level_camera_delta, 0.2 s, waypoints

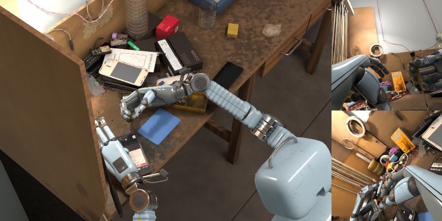R -103 1280 976, -35 0 -94, -90 27 34, 4, tips 17 76 127, 24 94 125, 7 100 128, -11 108 123, -28 111 106. L -161 1323 919, -10 60 80, 60 68 -43, 108, tips 15 -30 126, 25 -155 128, 6 -155 127, -9 -63 72, -21 -61 62. Camera 2145, 0 79 61, 100 0 0

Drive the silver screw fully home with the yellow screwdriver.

R499502500501484501496t502507498i499492497m501500500r500500500l500499500 L500501500500500500500t499502500r500500500l501500500
